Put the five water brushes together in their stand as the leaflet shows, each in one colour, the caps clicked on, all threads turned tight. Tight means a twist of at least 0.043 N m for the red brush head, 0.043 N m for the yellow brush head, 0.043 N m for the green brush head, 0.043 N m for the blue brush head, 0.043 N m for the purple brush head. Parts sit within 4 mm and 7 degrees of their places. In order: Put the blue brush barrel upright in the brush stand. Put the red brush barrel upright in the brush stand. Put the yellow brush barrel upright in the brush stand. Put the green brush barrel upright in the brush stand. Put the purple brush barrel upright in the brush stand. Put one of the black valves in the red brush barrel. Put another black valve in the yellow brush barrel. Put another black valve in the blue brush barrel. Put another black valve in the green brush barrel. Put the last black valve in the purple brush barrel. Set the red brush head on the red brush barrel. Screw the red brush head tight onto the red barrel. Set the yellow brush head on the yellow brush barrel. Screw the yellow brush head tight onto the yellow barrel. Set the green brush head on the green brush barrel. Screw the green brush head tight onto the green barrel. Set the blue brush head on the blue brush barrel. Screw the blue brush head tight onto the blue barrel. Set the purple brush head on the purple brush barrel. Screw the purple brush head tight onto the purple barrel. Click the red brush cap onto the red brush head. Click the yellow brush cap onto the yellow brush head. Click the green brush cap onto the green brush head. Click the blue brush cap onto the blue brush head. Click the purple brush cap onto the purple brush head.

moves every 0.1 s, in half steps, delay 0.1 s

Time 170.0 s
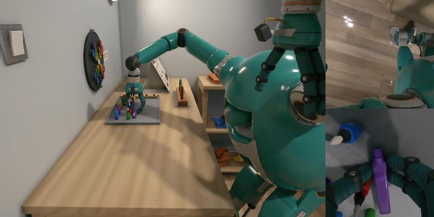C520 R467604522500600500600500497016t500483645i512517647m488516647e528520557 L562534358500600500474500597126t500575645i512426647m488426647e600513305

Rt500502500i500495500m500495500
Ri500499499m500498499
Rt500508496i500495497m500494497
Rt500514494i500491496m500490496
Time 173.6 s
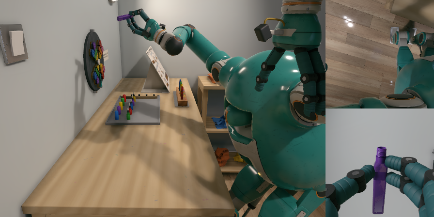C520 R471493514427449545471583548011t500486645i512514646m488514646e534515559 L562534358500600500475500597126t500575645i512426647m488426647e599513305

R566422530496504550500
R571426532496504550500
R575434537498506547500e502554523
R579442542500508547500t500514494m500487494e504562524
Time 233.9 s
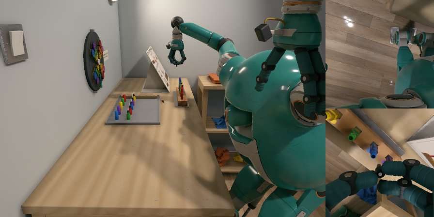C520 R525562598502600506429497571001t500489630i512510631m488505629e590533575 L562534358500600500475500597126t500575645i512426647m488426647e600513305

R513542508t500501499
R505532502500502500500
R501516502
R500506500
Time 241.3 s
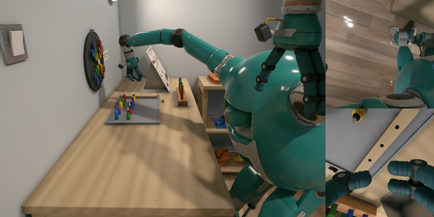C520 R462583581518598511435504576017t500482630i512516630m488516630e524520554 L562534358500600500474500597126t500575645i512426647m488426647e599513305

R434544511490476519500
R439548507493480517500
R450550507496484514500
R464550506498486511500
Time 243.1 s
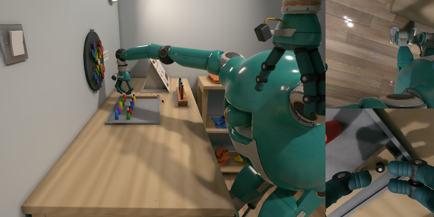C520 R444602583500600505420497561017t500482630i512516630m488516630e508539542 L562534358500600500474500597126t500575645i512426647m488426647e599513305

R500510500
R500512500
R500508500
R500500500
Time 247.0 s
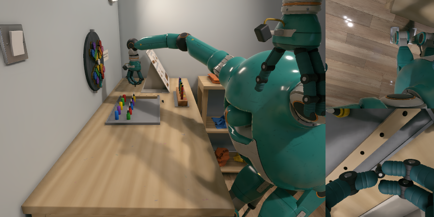C520 R462588588500600504421498562002t500489629i512510631m488506629e531525562 L562534358500600500475500597126t500575645i512426647m488426647e599513305

R581464512502506499500t500503499i500495497e576580552
R588456509502506499500t500503498e577556537
R594450503501504497500t500504498m500499499e575524527
R594446501501504496500i500494497m500499499e572498519
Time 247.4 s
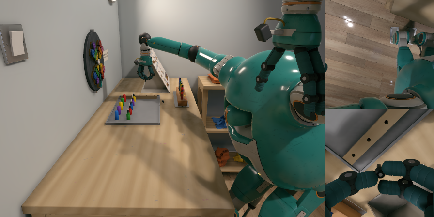C520 R479580589499600505424496564001t500489629i512510631m488505629e548542574 L562534358500600500474500597126t500575645i512426647m488426647e599513305

R592444502501504496500e570482513
R591444506501504496500m500499500e575474509
R590444515499504496500e576466505
R587448529499504498500e572454500
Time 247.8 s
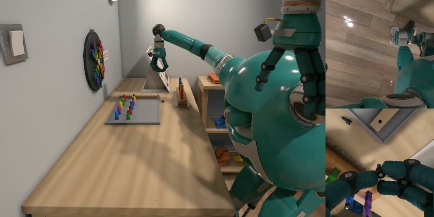C520 R500568590500600506426496567001t500489629i512511631m488504629e565541577 L562534358500600500475500597126t500575645i512426647m488426647e599513305

R582454541499504498500e568456495
R579462555499504498500t500503499e557474495
R576474566499504498500t500502499i500495497m500501501e547484494
R567498570t500501499m500502501e540490494
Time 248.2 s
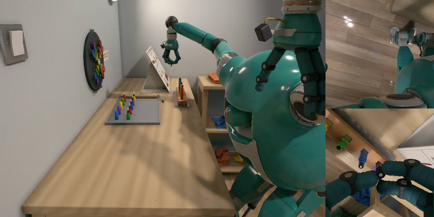C520 R518559600501600506428497569000t500489629i512511631m488503629e580533577 L562534358500600500474500597126t500575645i512426647m488426647e599513305

R557518567501502497500i500496498e533502497
R541536551501504497500t500501500
R524548532
R512546515
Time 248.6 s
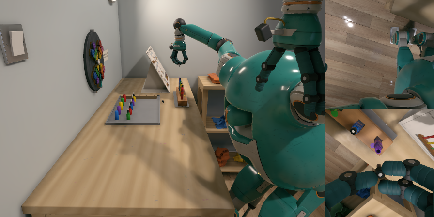C520 R529564613502600506430498571002t500489630i512510631m488505630e587533576 L562534358500600500475500597126t500575645i512426647m488426647e599513305

R504536505t500502499
R501522502i500496497
hold
hold
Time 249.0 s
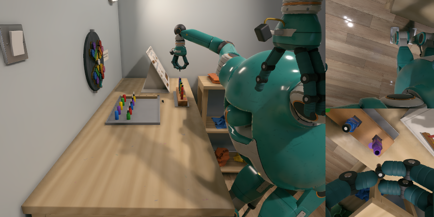C520 R530571614503600506430498571002t500489630i512510631m488505630e590536576 L562534358500600500474500597126t500575645i512426647m488426647e599513305

hold
R500514494503500508500
R499528492505500513500
R500530494501500510500
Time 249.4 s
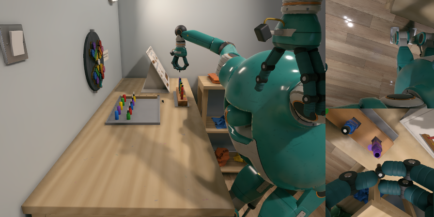C520 R530573613499600508430494571002t500489629i512510631m488505630e591538576 L562534358500600500474500597126t500575645i512426647m488426647e599513305

R499524496
R499514498
hold
hold
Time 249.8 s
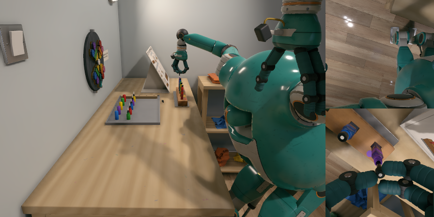C520 R529577613496600508430492571002t500489629i512510631m488505630e595541575 L562534358500600500474500597126t500575645i512426647m488426647e599513305

hold
R500502500502500499500
R501506502504500499500
R501510502506500498500
R503510501505500496500
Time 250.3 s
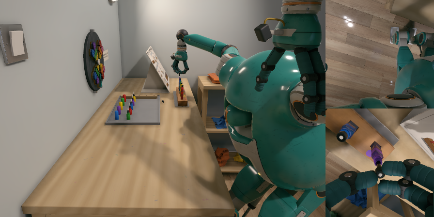C520 R529578613497599510430491571002t500489629i512510631m488505630e595541575 L562534358500600500474500597126t500575645i512426647m488426647e599513305

R503510501
R501508504
R502506506
R503508503
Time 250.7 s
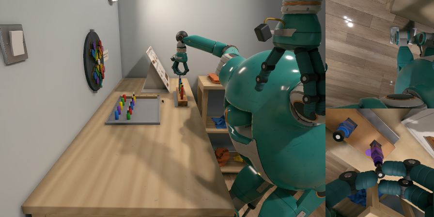C520 R530580613499599511430491571002t500489629i512510631m488505630e595542575 L562534358500600500474500597126t500575645i512426647m488426647e599513305

R502510499
R499510498
R498510501i500497499
R501512502
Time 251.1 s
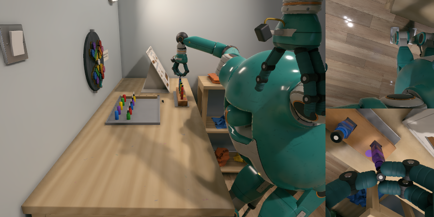C520 R530582613498599511430491571001t500489629i512509629m488505630e596542575 L562534358500600500474500597126t500575645i512426647m488426647e599513305

R500498500
R500492500i500500501
hold
Ri500499500
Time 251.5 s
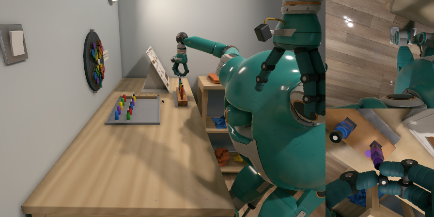C520 R530581614498599511430491571000t500490629i512508630m488505630e596542575 L562534358500600500474500597126t500575645i512426647m488426647e599513305

Rt500502499
Rm500499500
hold
R497500497t500502499
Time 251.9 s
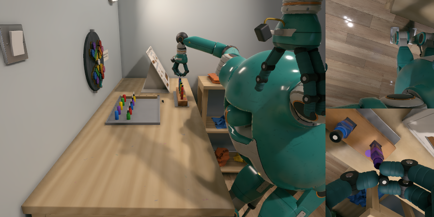C520 R530581614498599511430491571000t500490629i512508630m488505630e596542575 L562534358500600500474500597126t500575645i512426647m488426647e599513305

R495498491i500498499
R493498487m500498499
R493500487t500503498
R495500493i500498499
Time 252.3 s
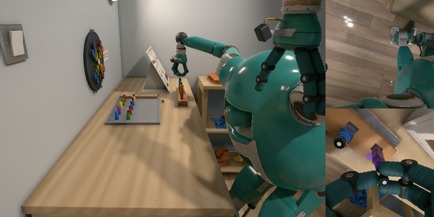C520 R529581612498599511430491571000t500491629i512508630m488505630e596542575 L562534358500600500474500597126t500575645i512426647m488426647e599513305

hold
Rt500502499
Ri500497499
R500502500501500502500m500498499
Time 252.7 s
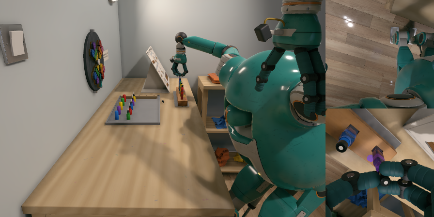C520 R529581611498599511430491571000t500492628i512508630m488505630e595542575 L562534358500600500474500597126t500575645i512426647m488426647e599513305

R503504503497500510500
R506506504496500514500t500503499
R506508504498500511500
R503506503
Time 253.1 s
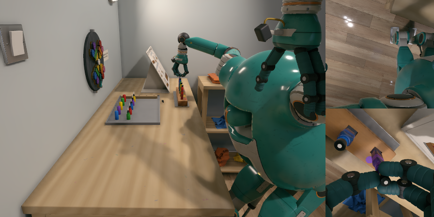C520 R529582612492599510431487571000t500492628i512507630m488504629e598545575 L562534358500600500475500597126t500575645i512426647m488426647e599513305

R501504502i500497499m500498499
R501504502m500498500
R501506502
R500506500
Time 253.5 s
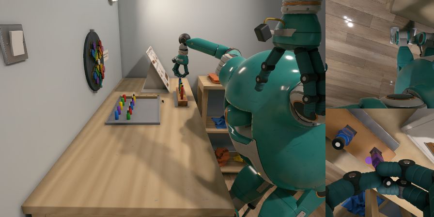C520 R530583612491599510431487571000t500494628i512505629m488503629e599546574 L562534358500600500474500597126t500575645i512426647m488426647e599513305

R499506498t500502500
R499506498m500499500
R500504500i500498499m500498499
R500500500
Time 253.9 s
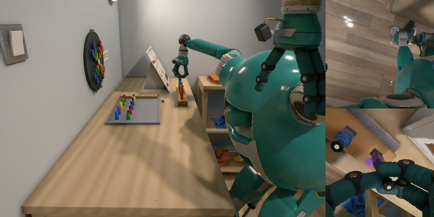C520 R529584612491599510431487571000t500495627i512505629m488503630e599546574 L562534358500600500474500597126t500575645i512426647m488426647e599513305

hold
hold
Rt500502499
hold
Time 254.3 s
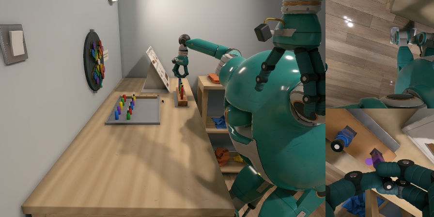C520 R529584612491599510431487571000t500495628i512504629m488503630e599546574 L562534358500600500474500597126t500575645i512426647m488426647e599513305

hold
R501498502
R501496502
R500494500
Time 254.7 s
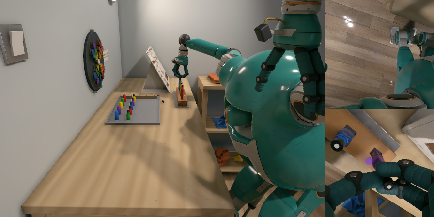C520 R529584612491599510431487571000t500495628i512504629m488503630e599546574 L562534358500600500474500597126t500575645i512426647m488426647e599513305

R500494500
R502496499
R504500499
R503502497
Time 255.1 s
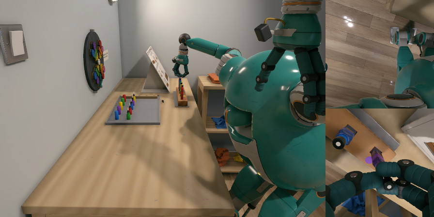C520 R530583612491599510431487571000t500495628i512504629m488503630e599546574 L562534358500600500474500597126t500575645i512426647m488426647e599513305

R503502497
R502500499
hold
hold
hold
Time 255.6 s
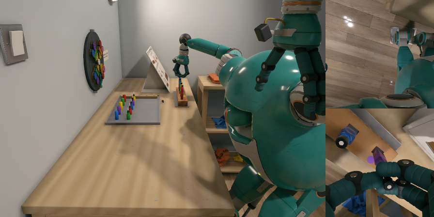C520 R530583612491599510431487571000t500495628i512504629m488503630e600546574 L562534358500600500474500597126t500575645i512426647m488426647e599513305

R500490500
R499476498
R497460497
R493452492499500498500
